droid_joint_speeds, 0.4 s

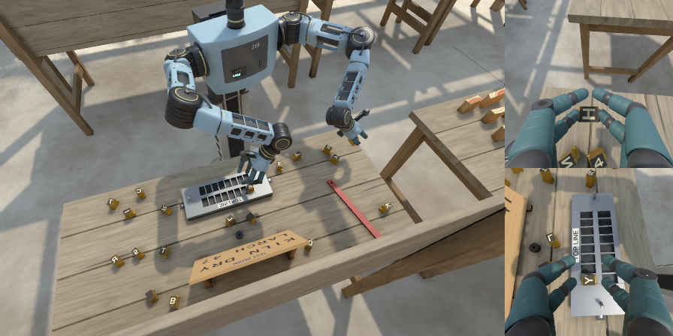R joints 105 23 -121 94 -83 97 79, 448 -199 993, -13 -53 -84, -97 24 0, 35, tips 19 -26 131, 19 26 131, -19 26 131, -19 -26 131. L joints 94 38 -113 96 -116 102 51, 507 307 982, 10 66 -74, 99 -14 0, 4, tips 19 12 128, 19 -8 127, -19 -20 131, -19 20 131. Torso joints 760. Base. Camera 882 -415 1791, -48 27 -84, 51 86 -1

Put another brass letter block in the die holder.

[0.02, 0.19, -0.07, 0.04, 0.13, 0.00, 0.24, 0.62, 0.000, -0.007, 0.000, 0.000, 0.010, 0.000, 0.000, 0.007, 0.000, 0.000, -0.006, 0.000, -0.23, -0.02, 0.24, 0.52, -0.47, 0.04, -0.29, 0.97, 0.000, 0.000, 0.000, 0.000, 0.000, 0.000, 0.000, 0.000, 0.000, 0.000, 0.000, 0.000, 0.008, 0.000, 0.000, 0.000]
